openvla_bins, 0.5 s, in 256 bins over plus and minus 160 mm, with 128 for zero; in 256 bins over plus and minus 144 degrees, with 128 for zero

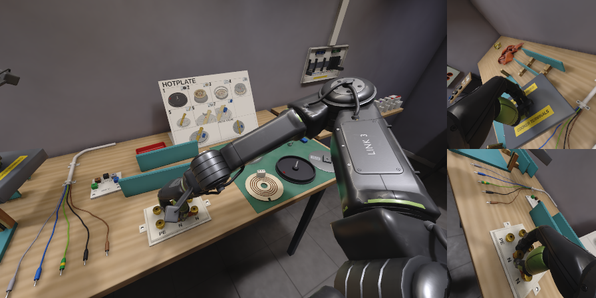R -126 180 495, 0 81 58, -90 -26 36, 15, tips 14 31 124, 23 61 125, 6 62 125, -10 42 56, -22 42 51. L -542 37 416, 0 81 58, 99 -9 13, 9, tips 16 -35 124, 24 -59 125, 6 -58 124, -10 -43 56, -22 -41 51. Base. Head -32 36. Camera 1322, 0 -81 -59

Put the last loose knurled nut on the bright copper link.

127 128 128 128 159 150 0 130 133 126 128 126 127 128 125 126 128 128 128 128 128 128 128 128 128 128 128 128 0 128 128 128 128 128 128 128 128 128 128 128 128 128 128 128 128 128 128 128 128
